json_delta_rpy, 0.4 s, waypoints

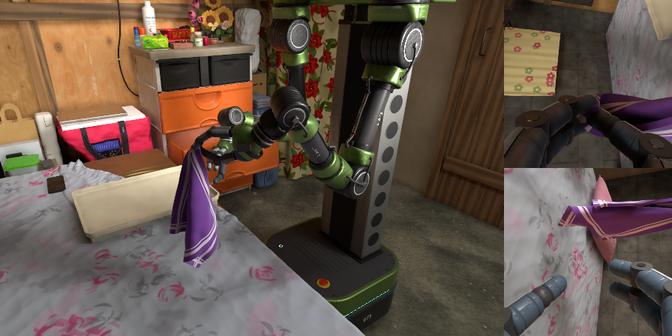R 470 -91 706, 69 66 -31, 22 21 95, 39, tips 0 -29 145, 12 28 146, -12 27 146. L 604 119 895, 73 -66 -15, -11 10 -99, 0, tips 0 6 144, 12 0 146, -12 -3 147. Base. Camera 911 847 1192, -48 -77 -41, -85 53 0

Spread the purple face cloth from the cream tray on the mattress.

{"right": {"grip": 0.32, "thumb": {"thumb_x": 0.0, "thumb_y": -0.3, "thumb_z": 0.0}, "index": {"index_x": 0.0, "index_y": 0.4, "index_z": 0.1}, "middle": {"middle_x": 0.0, "middle_y": 0.4, "middle_z": 0.1}}, "left": {"position": {"x": 0.0, "y": -0.1, "z": 0.1}, "rotation": {"roll": 0.0, "pitch": 0.0, "yaw": -0.1}, "thumb": {"thumb_x": 0.0, "thumb_y": -26.4, "thumb_z": -16.5}, "index": {"index_x": 0.0, "index_y": 20.5, "index_z": -12.0}, "middle": {"middle_x": 0.0, "middle_y": 22.8, "middle_z": -13.2}}, "base": {"forward": -0.1, "left": 0.0, "turn_left": 0.0}}
